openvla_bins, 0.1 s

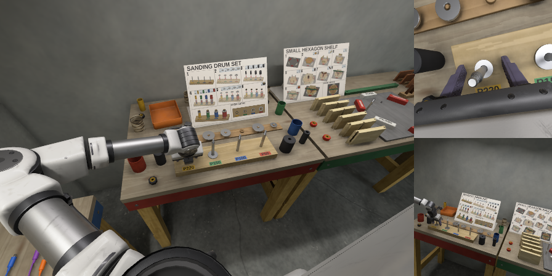R -83 78 740, -11 32 94, 97 -16 17, 66. Base. Head -24 46. Camera 629, 0 -70 -71

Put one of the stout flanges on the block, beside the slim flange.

128 121 121 128 128 128 152 128 128 128 128 128
